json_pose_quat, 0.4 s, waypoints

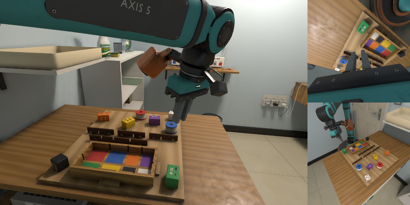R 457 -301 203, 15 15 -98, -70 72 0, 16. Camera 58 -268 402, 92 9 -37, 11 -99 3
{"arm": {"position": [0.457, -0.301, 0.203], "rotation": [0.099, -0.375, 0.921, 0.041], "gripper": 0.016}}

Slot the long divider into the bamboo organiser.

{"arm": {"position": [0.532, -0.174, 0.146], "rotation": [0.151, -0.585, 0.789, 0.114]}}
